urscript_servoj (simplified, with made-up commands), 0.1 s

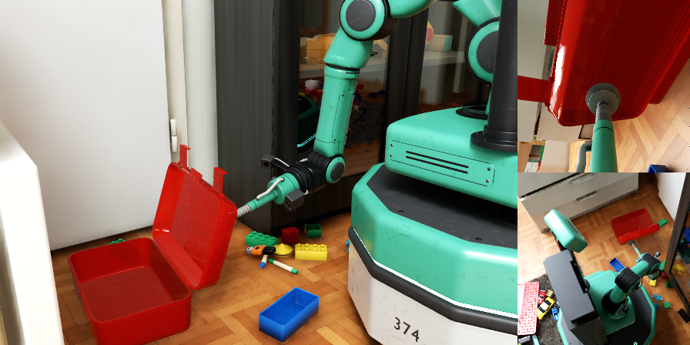R joints -22 35 66 69 -74 -76 -104, 345 388 166, -8 98 -20, 37 -15 -91, 40. Torso joints 32. Camera -382 799 548, 78 -53 -33, -56 -83 0
servoj([-0.3830, 0.6166, 1.1584, 1.2077, -1.2986, -1.3260, -1.8230])
rq_move(0)
set_torso([0.032])

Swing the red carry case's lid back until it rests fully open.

servoj([-0.3701, 0.4835, 1.1639, 1.3079, -1.3365, -1.1654, -1.8430])
